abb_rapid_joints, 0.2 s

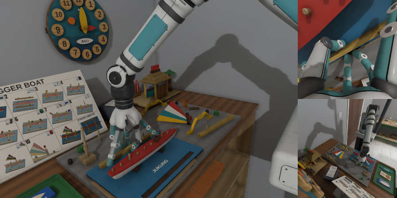R joints -21 38 97 1 44 21, 583 209 45, 0 1 -100, 100 0 0, 27, tips 0 -22 147, 109 -35 133, 12 17 146, -12 17 147, -108 -35 134. Torso joints 660. Base. Camera 119 589 432, 64 -69 -35, -75 -66 -6
MoveAbsJ [-21.5,38.4,97.2,0.5,44.1,21.3], vmax, fine, tool0;
g_MoveTo 26.5;
Set_thumb [0.0,-21.5,146.9];
Set_index [109.1,-35.4,132.7];
Set_middle [12.1,17.4,146.2];
Set_ring [-12.4,17.1,146.7];
Set_little [-107.8,-35.4,133.7];
Set_torso [660.5];
Set_base [0.0,0.0,0.0];

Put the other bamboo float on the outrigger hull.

MoveAbsJ [-21.5,38.3,97.2,0.5,44.1,21.3], vmax, fine, tool0;
g_MoveTo 28.1;
Set_thumb [0.0,-21.6,146.9];
Set_index [113.1,-36.4,128.7];
Set_middle [13.1,18.3,147.2];
Set_ring [-13.4,18.1,146.7];
Set_little [-113.7,-37.0,128.7];
